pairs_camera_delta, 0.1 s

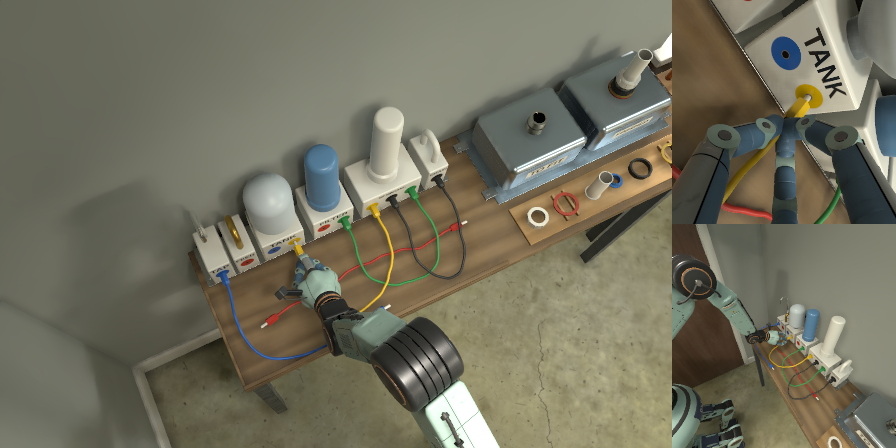R -73 87 1423, -36 -49 79, 66 -74 -16, 0, tips 0 -8 147, 4 3 144, -8 6 148. Base. Camera 1414, -1 -36 -93

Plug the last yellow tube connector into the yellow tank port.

position x=-1 y=-5 z=+0 rotation rx=+4.0 ry=-1.7 rz=+1.2 thumb thumb_x=+0 thumb_y=+12 thumb_z=-6 index index_x=-9 index_y=-6 index_z=-6 middle middle_x=+16 middle_y=-11 middle_z=-10 | base forward=+0 left=+0 turn_left=+0.0
